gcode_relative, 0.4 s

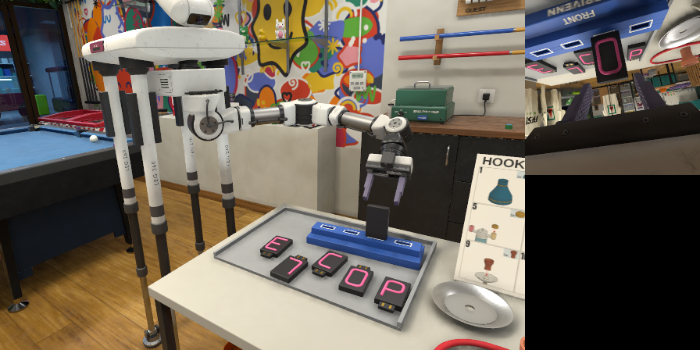R 808 145 151, 21 -74 -64, 96 27 0, 66. Base. Camera 1197 -616 477, -71 64 -30, 68 73 -4

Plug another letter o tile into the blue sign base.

G91 G1 X1.9 Y-6.5 Z27.1 A11.9 B3.2 C0.5 S65.7
